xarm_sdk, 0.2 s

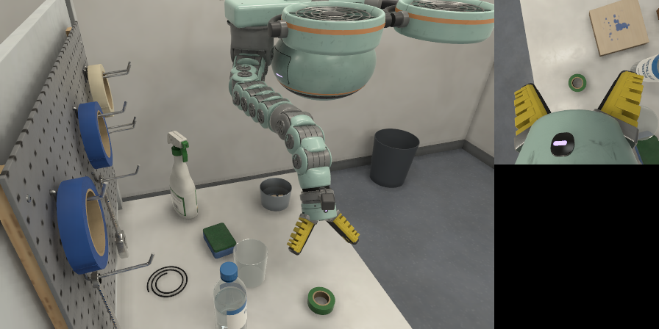R 276 616 180, 3 59 -81, 100 -5 1, 87. Camera 575 1078 736, -23 -80 -55, -96 28 0
arm.set_servo_cartesian([276.1, 615.9, 180.2, 179.5, -36.1, 87.5])
arm.set_gripper_position(848)

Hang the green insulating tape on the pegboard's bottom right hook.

arm.set_servo_cartesian([276.1, 615.8, 156.2, 179.5, -36.1, 87.5])
